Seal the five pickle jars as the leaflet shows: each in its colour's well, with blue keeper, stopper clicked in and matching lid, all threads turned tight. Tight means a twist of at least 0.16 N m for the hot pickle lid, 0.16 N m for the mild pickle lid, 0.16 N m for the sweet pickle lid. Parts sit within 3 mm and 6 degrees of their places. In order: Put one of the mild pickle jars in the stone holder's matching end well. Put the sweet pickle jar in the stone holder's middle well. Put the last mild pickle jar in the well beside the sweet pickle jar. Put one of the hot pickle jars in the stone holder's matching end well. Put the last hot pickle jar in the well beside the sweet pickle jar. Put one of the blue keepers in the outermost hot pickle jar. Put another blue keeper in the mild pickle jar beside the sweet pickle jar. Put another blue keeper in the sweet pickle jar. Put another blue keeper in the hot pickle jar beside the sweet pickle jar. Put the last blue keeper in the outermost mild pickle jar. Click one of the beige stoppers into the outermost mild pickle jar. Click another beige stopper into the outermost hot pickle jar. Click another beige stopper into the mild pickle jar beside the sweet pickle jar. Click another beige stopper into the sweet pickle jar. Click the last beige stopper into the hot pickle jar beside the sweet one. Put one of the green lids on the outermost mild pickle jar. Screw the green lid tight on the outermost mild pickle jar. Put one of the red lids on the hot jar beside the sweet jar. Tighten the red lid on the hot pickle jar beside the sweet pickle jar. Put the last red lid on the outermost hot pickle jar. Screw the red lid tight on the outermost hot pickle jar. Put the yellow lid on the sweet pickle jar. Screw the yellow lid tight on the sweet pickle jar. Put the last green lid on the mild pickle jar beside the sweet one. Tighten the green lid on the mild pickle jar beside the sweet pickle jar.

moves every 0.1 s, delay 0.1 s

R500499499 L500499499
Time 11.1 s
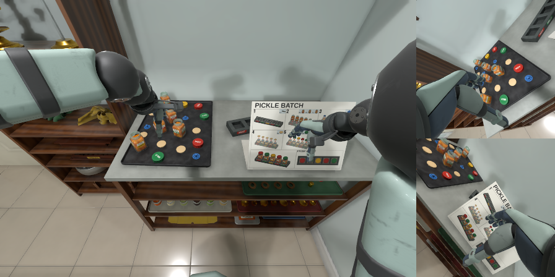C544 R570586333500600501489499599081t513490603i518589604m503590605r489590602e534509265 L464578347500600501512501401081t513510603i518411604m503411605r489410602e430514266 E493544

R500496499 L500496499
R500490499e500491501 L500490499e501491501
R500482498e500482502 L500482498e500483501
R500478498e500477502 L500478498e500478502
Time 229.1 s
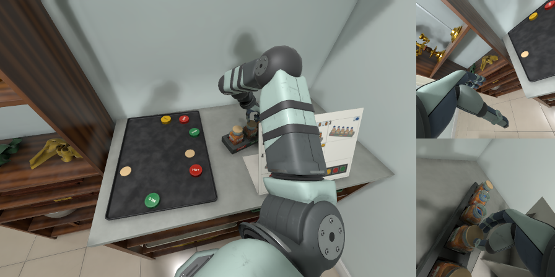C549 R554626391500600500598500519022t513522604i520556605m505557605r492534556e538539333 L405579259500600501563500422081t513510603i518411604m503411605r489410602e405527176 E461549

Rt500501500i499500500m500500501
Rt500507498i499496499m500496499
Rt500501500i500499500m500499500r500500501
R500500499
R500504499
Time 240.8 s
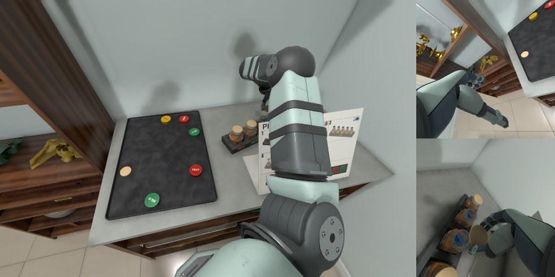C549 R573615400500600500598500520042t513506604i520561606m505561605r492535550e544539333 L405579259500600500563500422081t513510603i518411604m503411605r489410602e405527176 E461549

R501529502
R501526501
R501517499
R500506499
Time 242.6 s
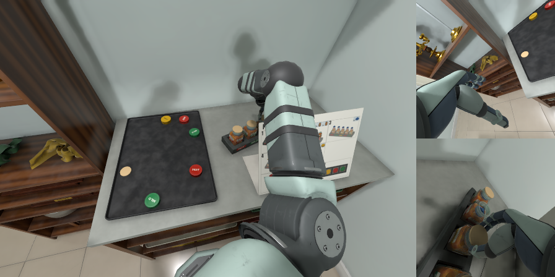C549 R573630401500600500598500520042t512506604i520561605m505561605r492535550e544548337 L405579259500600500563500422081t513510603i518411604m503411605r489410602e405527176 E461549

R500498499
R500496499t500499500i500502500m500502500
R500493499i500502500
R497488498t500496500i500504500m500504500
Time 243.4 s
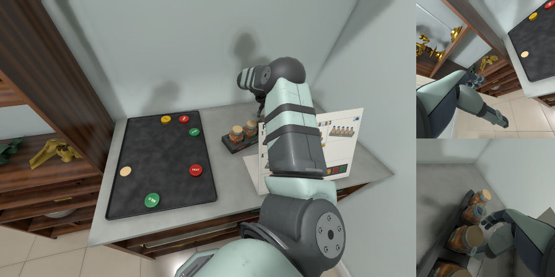C549 R572625401500600500598500520053t512503604i520569606m505568605r492534551e543545336 L405579259500600501563500422081t513510603i518411604m503411605r489410602e405527176 E461549

Rt500504500r500500502
Ri500499500m500498500r500500501
Rt500505500i500495500m500494500
Rt500508500i500492500m500491500
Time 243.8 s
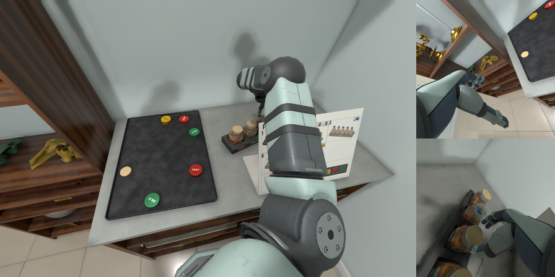C549 R572625401500600500598500520050t513507604i520570606m505569605r492534555e543545336 L405579259500600500563500422081t513510603i518411604m503411605r489410602e405527176 E461549

Rt500510500i500490500m500490500
Rt500511500i500489500m500495500
Rt500510500i500494500m500495500
Rt500499500i500498500m500499500
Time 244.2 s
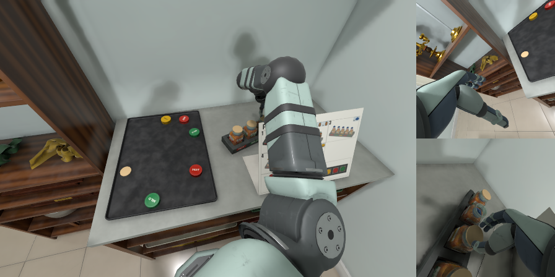C549 R572625401500600500598500520028t513518604i520558606m505560605r492534555e543545336 L405579259500600500563500422081t513510603i518411604m503411605r489410602e405527176 E461549

Rt500503499i499496499m500495499
Rt499500500i500498500m500498500
Rt500504500m500497500
Rt500501500i500499500m500499500
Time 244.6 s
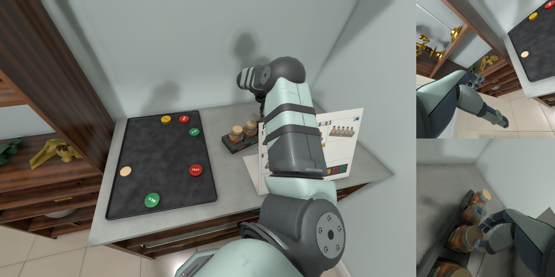C549 R572625401500600500598500520022t512521604i520555605m505556605r492534555e543545336 L405579259500600500563500422081t513510603i518411604m503411605r489410602e405527176 E461549

Rt501508499i499496499m500496499r500500499
R500500499t500502500i500500499m500499500r500500501
R500504499t500504499i500498499m500498499r500501500
R500508499t500498501i500502501m500502501r500500501
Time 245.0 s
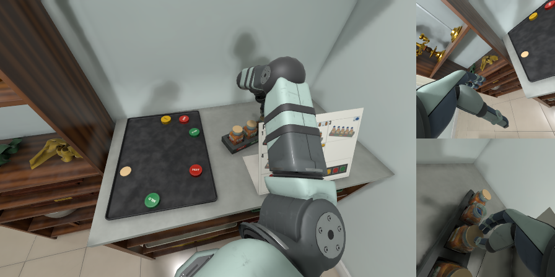C549 R572626401500600500598500520016t513525604i520553605m505553605r492534555e543545336 L405579259500600500563500422081t513510603i518411604m503411605r489410602e405527176 E461549

R501510499
R501510499t500498501
R500511498m500501500
R500515498i501502500
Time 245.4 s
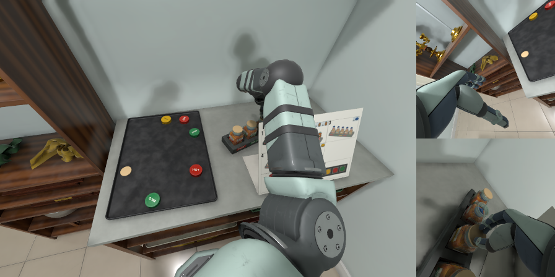C549 R572628402500600501598499520017t513525604i519553605m505554605r492534556e543547338 L405579259500600501563501422081t513510603i518411604m503411605r489410602e405527177 E461549

Rt500498500i501503500m500501500
hold
R501508499m500501501
R501501499t499497501
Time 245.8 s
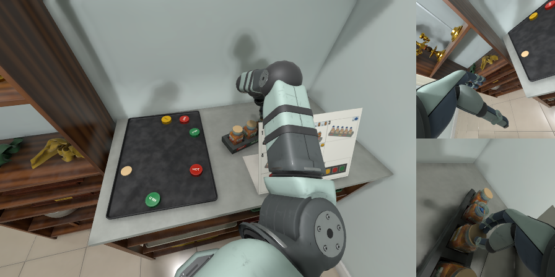C548 R572628403500600502598499519017t513525604i520555605m505555604r492534556e544548338 L405579260500600501563500422081t513510603i518411604m503411605r489410602e406527178 E461549

R501495499t500502500i499500500m500499500r500500499
R501491499t501509498i499496500m500496499r500500498
R501490498t501515495i499493498m500493497r500500497
Rt499496501i501501501m500502501r500500501
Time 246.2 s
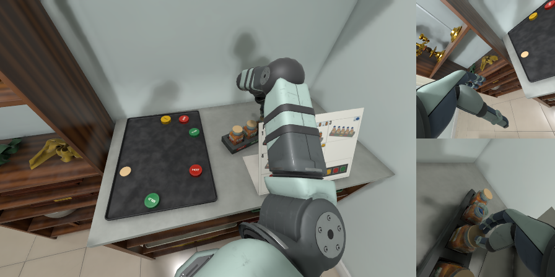C549 R572626401500600500598500520010t513530603i519553605m505552604r492534554e543546336 L405579259500600500563500422081t513510603i518411604m503411605r489410602e405527175 E461549

R500497498
Rm500505502r500500502
hold
hold
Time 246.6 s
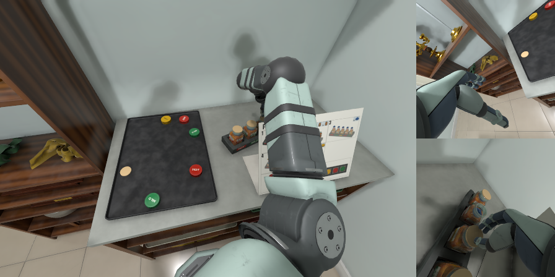C549 R572626401500600500598500520018t512524604i520555606m505555605r492534556e543546336 L405579259500600501563500422081t513510603i518411604m503411605r489410602e405527176 E461549

hold
R500487498
R498475498t501496500i500504500m500504500
R487468494500498500500t501493500i500508500m500507500
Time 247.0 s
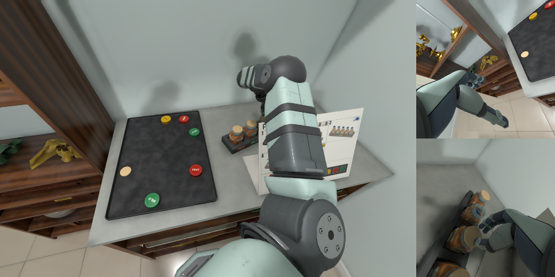C549 R572622401500600500598500520019t512523605i520555606m505555605r492534556e543545335 L405579259500600500563500422081t513510603i518411604m503411605r489410602e405527176 E461549

R475471488500495500500t500490500i500510500m500510500
R461484483500489500500t500489500i500511500m500511500
R452499480500484500500t500488500i500511500m500511500
R447507478500481500500t500489500i500510500m500510500
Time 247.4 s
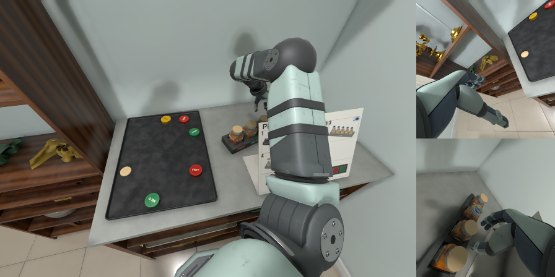C549 R560614396500600500595500530042t513512605i520567606m505567606r492534556e541535331 L405579259500600500563500422081t513510603i518411604m503411605r489410602e405527176 E461549

R447509478500481500500
R447509478500481500500
R447509478500481500500
R448509479500481500500
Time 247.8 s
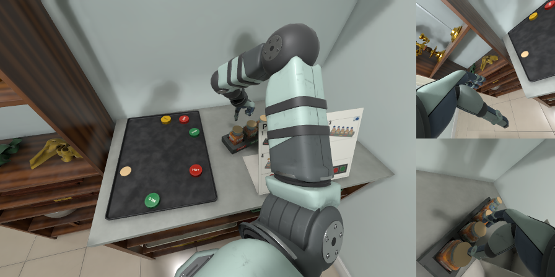C549 R538618388500600500584500555059t512503605i520575606m505575606r492534556e537528326 L405579259500600500563500422081t513510603i518411604m503411605r489410602e405527176 E461549

R449509479500481501500
R448509478500481501500
R448509478500481500500
R448510478500481500500
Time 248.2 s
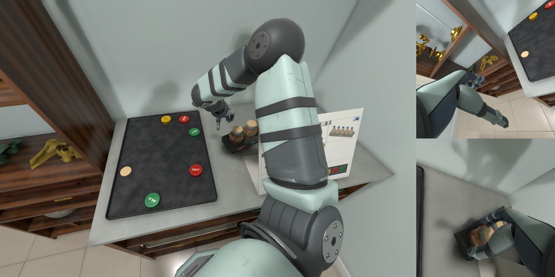C549 R516622379500600500566500575060t512503605i520575606m505575606r492534556e529526323 L405579259500600500563500422081t513510603i518411604m503411605r489410602e405527176 E461549

R448510478500481500500
R448509479500481501500
R448509479500481501500
R449509479499482500500
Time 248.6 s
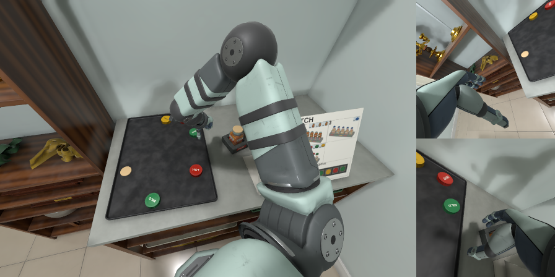C549 R494626371500600501543500590060t512503605i520575606m505575606r492534556e518527320 L405579259500600501563500422081t513510603i518411604m503411605r489410602e406527176 E461549

R449509479500482500500
R449509479500481501500
R450509479500481501500e476511493
R449510479500481500500e475513493
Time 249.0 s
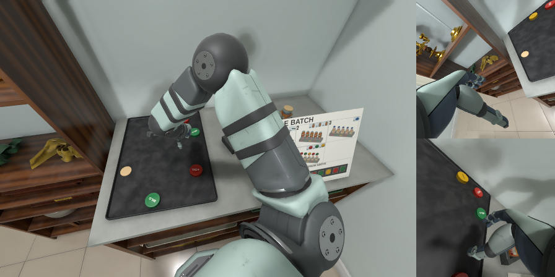C549 R472630362500600500517500599060t512503605i520575606m505575606r492534556e506529316 L405579259500600501563500422081t513510603i518411604m503411605r489410602e406527176 E461549

R449510479500481500500
R448509479500481501500
R449509479500481501500
R449509479500482500500
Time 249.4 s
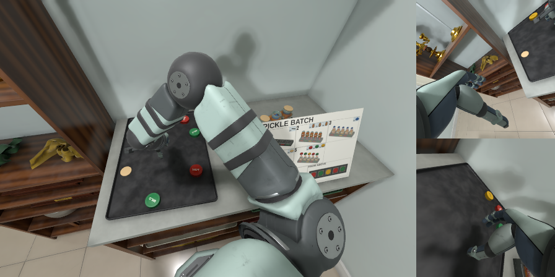C549 R450634354500600500490500599060t512503605i520575606m505575606r492534556e496534312 L405579259500600501563500422081t513510603i518411604m503411605r489410602e406527176 E461549

R449509479500482500500
R449509479500481501500
R451509480500481501500
R455508482500483501500
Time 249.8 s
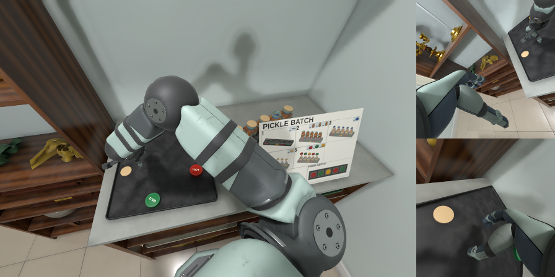C549 R428639345500600500463500593060t512503605i520575606m505575606r492534556e486541307 L405579259500600501563500422081t513510603i518411604m503411605r489410602e406527176 E461549

R461507484500486501500e487524497
R470505488500489501500e491521501
R481503492500492500500e495516502
R491501496
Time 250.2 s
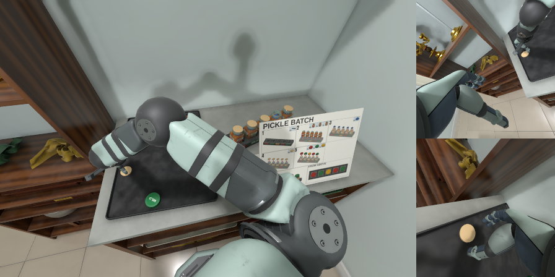C549 R413641340500600500446500584060t512503605i520575606m505575606r492534556e481550305 L405579259500600501563500422081t513510603i518411604m503411605r489410602e406527176 E461549

hold
R501499500500500501500
hold
R502500500
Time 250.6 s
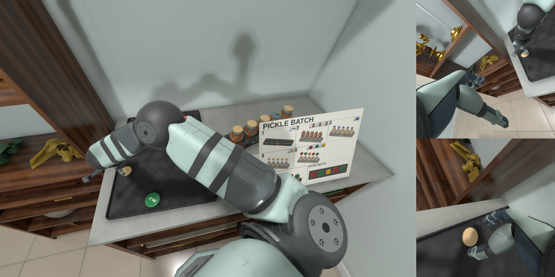C549 R411642339500600500444500583060t512503605i520575606m505575606r492534556e480552305 L405579259500600501563500422081t513510603i518411604m503411605r489410602e406527176 E461549

R500508502
R499517504
R499524504
R499525503
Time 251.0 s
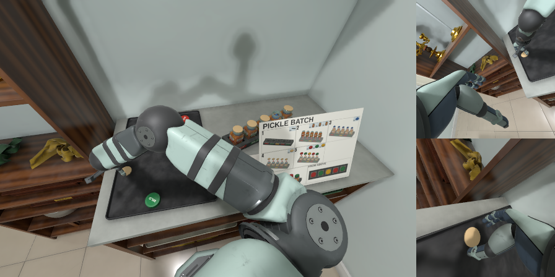C549 R410646340500600500444500583060t512503605i520575606m505575606r492534556e479555305 L405579259500600501563500422081t513510603i518411604m503411605r489410602e406527176 E461549

R500520502
R501513501
R502507500e501511505
Re502508506
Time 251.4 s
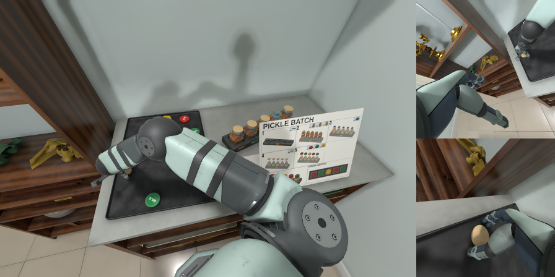C549 R410654340500600500444500583060t512503605i520575606m505575606r492534556e477562305 L405579259500600501563500422081t513510603i518411604m503411605r489410602e406527176 E461549

R502500500
hold
hold
hold
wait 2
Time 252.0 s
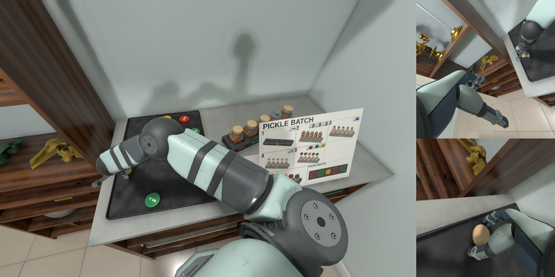C549 R410655341500600500444500583060t512503605i520575606m505575606r492534556e478564307 L405579259500600501563500422081t513510603i518411604m503411605r489410602e406527176 E461549

R503499501
hold
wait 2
R503500501t500503500i500499500m500498500
R505500502i500498500
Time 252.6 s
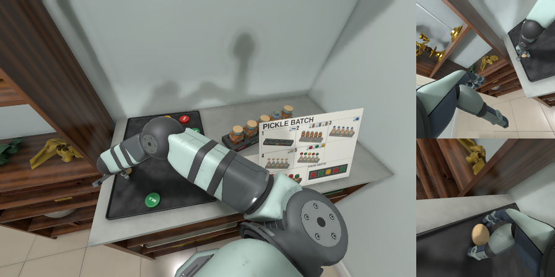C549 R410655341500600500444500583060t512503605i520575606m505575606r492534556e478564307 L405579259500600501563500422081t513510603i518411604m503411605r489410602e406527176 E461549

Rm500498500
Rt500503500i499500500m500498500r500500499
Rt500501500m500499500r500501500
Ri500502500r500501500
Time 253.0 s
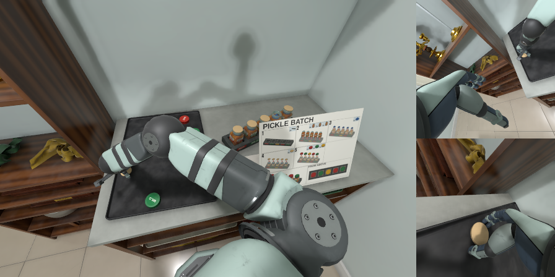C549 R411655341500600500444500583054t513507605i520574606m505573606r492534555e479563308 L405579259500600501563500422081t513510603i518411604m503411605r489410602e406527176 E461549

Rt500505500i500499500m500497500r500500499
Rt500502500r500499500
Rt500504500m500495500
Rt500504500i500498500m500495500
Rm500495500
Rt500504500i500498500m500494500
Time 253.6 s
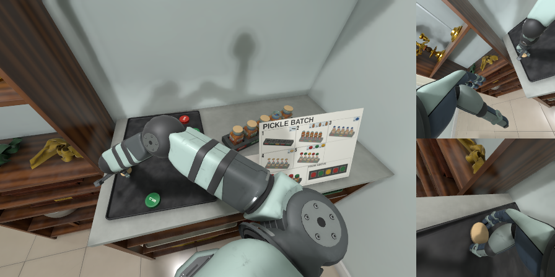C549 R411655341500600500444500583047t513511605i520573606m505568606r492533555e479563308 L405579259500600501563500422081t513510603i518411604m503411605r489410602e406527176 E461549

Rt500499500i500497500m500500499
hold
Ri500497500
Ri500497499
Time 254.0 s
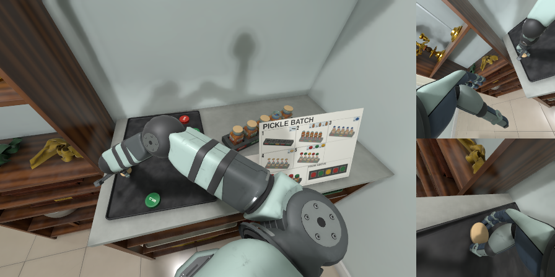C549 R411655341500600500444500583045t513510605i520570606m505567605r492533555e479563308 L405579259500600501563500422081t513510603i518411604m503411605r489410602e406527176 E461549

Ri500496500
Ri500495500
Ri501500500
Rt500505499i500499499m500498500
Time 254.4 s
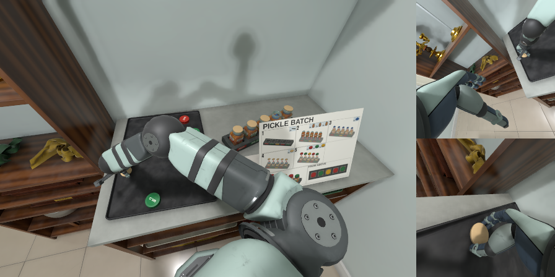C549 R411655341500600500444500583044t513509605i520566606m505567605r492533555e479563308 L405579259500600501563500422081t513510603i518411604m503411605r489410602e406527176 E461549

R501498500t500509499i500498499m500497500r500500498
R501492500
R503485500i499495500m500496500r500500497
R511478505500502500500t501507500
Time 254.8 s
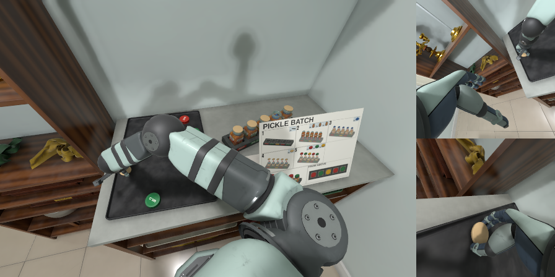C549 R411653341500600500444500583042t512512604i520567605m505566605r492533554e479563308 L405579259500600501563500422081t513510603i518411604m503411605r489410602e406527176 E461549

R520474511500505500500m500496499r500500498
R532475518499508500500r500500498
R542478524499511500500
R547480528500513500500r500500498
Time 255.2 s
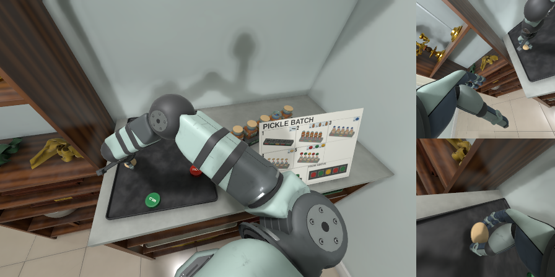C549 R421644347500600500452500588041t513512605i520566605m505565605r492533551e484553312 L405579259500600501563500422081t513510603i518411604m503411605r489410602e406527176 E461549

R548481529500513500500
R548481529500513500500
R548481528500513500500t500508499r500501499
R548481528500513499500
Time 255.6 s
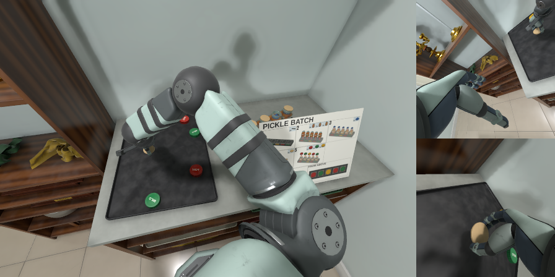C549 R440636359499600500469500595041t513512605i520566605m505565605r492533550e496543318 L405579259500600501563500422081t513510603i518411604m503411605r489410602e406527176 E461549

R549481529500513499500
R548481529500513500500
R548481528500513500500r500501499
R549482527500513500500e531491509
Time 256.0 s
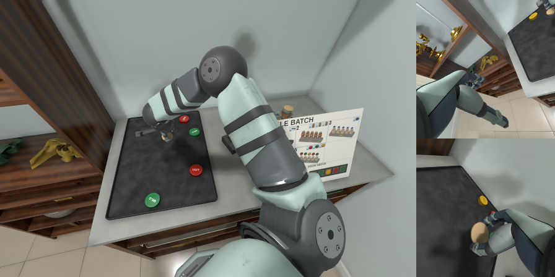C549 R460628371499600500488500599041t513512605i520566605m505565605r492534549e508536323 L405579259500600501563500422081t513510603i518411604m503411605r489410602e406527176 E461549

R550483527500513499500e531493508
R551484526500513499500
R551485524500513500500
R553486523500514500500
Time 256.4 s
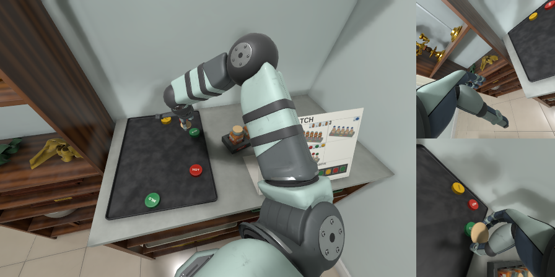C549 R480621382500600500506500600041t513512605i520566605m505565605r492535548e521532326 L405579259500600501563500422081t513510603i518411604m503411605r489410602e405527176 E461549

R554488522501514500500
R554489521501513500500
R554491519500513500500
R555492518500513499500
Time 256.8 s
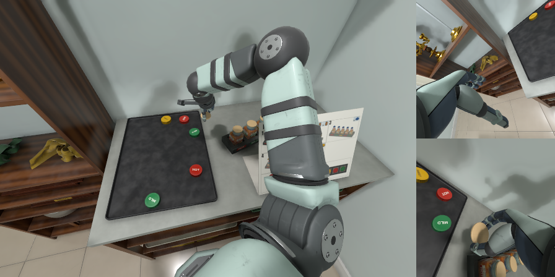C549 R502617391499600500526500597041t513512605i520566605m505565605r492535548e534530327 L405579259500600501563500422081t513510603i518411604m503411605r489410602e405527176 E461549

R556494516500513499500
R557494515500513500500
R556496513500513500500
R557497512500514500500e525508502
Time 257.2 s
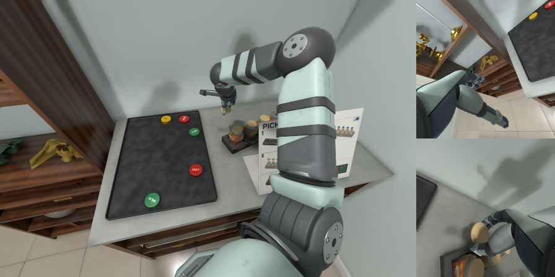C549 R525615398500600500543500590041t513512605i520566605m505565605r492535548e545530327 L405579259500600501563500422081t513510603i518411604m503411605r489410602e405527176 E461549

R557498511501514499500
R557499511501513499500
R557499510500513500500
R558499510500513500500
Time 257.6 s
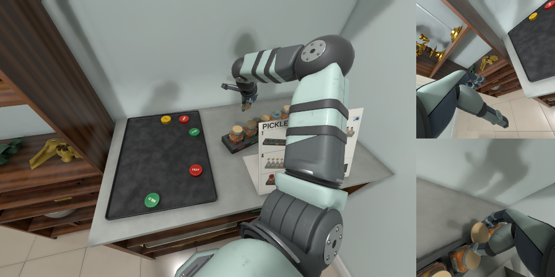C549 R549614403500600500560500580041t513512605i520566605m505565605r492535548e555533327 L405579259500600501563500422081t513510603i518411604m503411605r489410602e405527176 E461549

R558499510500513500500
R557500510500513500500
R556500510501513500500
R552499509501512499500
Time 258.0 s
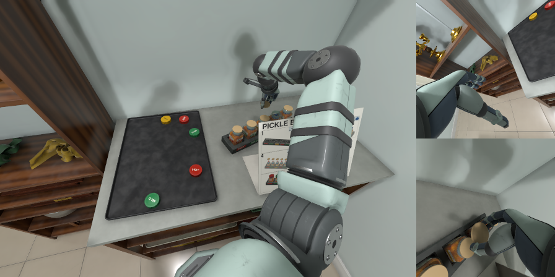C549 R573614407500600500574501568041t513512605i520566605m505565605r492535548e561537328 L405579259500600501563500422081t513510603i518411604m503411605r489410602e405527176 E461549

R545499507500511499500
R534499505500508500500
R523499503500506500500
R511499500
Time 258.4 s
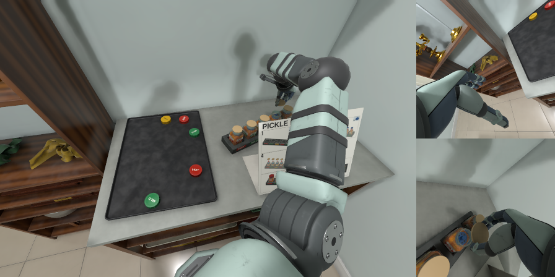C549 R590614410500600500582500557041t513512605i520566605m505565605r492535548e563544331 L405579259500600500563500422081t513510603i518411604m503411605r489410602e405527176 E461549

hold
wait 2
R500498499
hold
R499503499
